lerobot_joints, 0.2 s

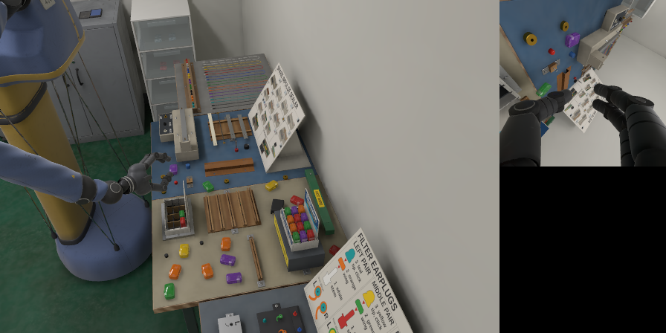R joints 35 82 -95 108 18 28 21, 541 -396 141, 51 79 -33, -26 51 82, 36, tips 0 -30 177, 15 29 178, -15 29 179. Torso joints 920. Base. Camera 889 -1562 1188, -2 74 -67, 100 0 -3
{"j1.pos": 35.5, "j2.pos": 82.2, "j3.pos": -94.5, "j4.pos": 107.6, "j5.pos": 18.3, "j6.pos": 28.4, "j7.pos": 21.4, "grip.pos": 24, "thumb_x.pos": 0.0, "thumb_y.pos": -30.0, "thumb_z.pos": 176.6, "index_x.pos": 15.2, "index_y.pos": 28.5, "index_z.pos": 178.2, "middle_x.pos": -15.2, "middle_y.pos": 29.1, "middle_z.pos": 178.6, "t1.pos": 919.7, "forward.pos": 0.0, "left.pos": 0.0, "turn_left.pos": 0.0}

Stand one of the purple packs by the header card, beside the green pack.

{"j1.pos": 42.9, "j2.pos": 80.8, "j3.pos": -96.6, "j4.pos": 108.9, "j5.pos": 3.8, "j6.pos": 27.3, "j7.pos": 2.7, "grip.pos": 24, "thumb_x.pos": 0.0, "thumb_y.pos": -30.1, "thumb_z.pos": 176.6, "index_x.pos": 15.2, "index_y.pos": 27.8, "index_z.pos": 178.1, "middle_x.pos": -15.2, "middle_y.pos": 28.4, "middle_z.pos": 178.6, "t1.pos": 919.4, "forward.pos": 0.0, "left.pos": 0.0, "turn_left.pos": 0.0}
